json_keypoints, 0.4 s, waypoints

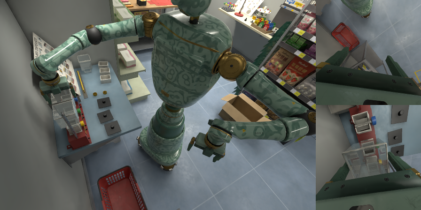R 579 -344 1023, 0 0 -100, -94 34 0, 108. L 295 357 1025, 0 -1 -100, -34 94 -1, 110. Base. Camera 679 347 1680, -52 -37 -77, -68 73 10
{"right": {"points": [579.4, -344.1, 1143.0, 639.3, -365.5, 1022.9, 519.3, -322.5, 1023.1]}, "left": {"points": [295.1, 358.1, 1144.9, 272.8, 418.3, 1024.5, 317.3, 296.2, 1025.3]}, "base": [0.0, 0.0, 0.000]}

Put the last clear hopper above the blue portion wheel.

{"right": {"points": [577.0, -347.2, 1188.7, 637.2, -368.3, 1068.7, 517.1, -325.3, 1068.7]}, "left": {"points": [294.9, 358.1, 1145.1, 272.7, 418.4, 1024.7, 317.2, 296.2, 1025.5]}}
